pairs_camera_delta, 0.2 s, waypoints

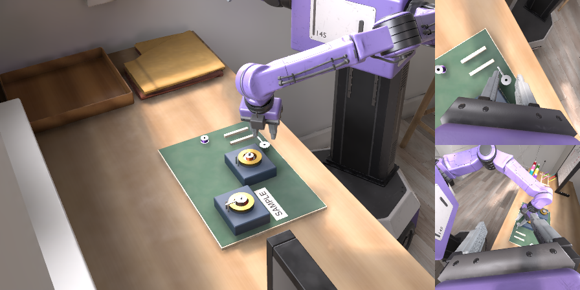R 62 -383 1576, 59 78 -21, -61 26 -75, 94. L 120 -34 1582, 16 52 84, 96 13 -26, 36. Camera 1025, -6 -78 -62

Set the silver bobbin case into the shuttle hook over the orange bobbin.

R: position x=+0 y=+0 z=+0 | L: position x=+1 y=+4 z=+2 rotation rx=+0.0 ry=+1.3 rz=+1.1
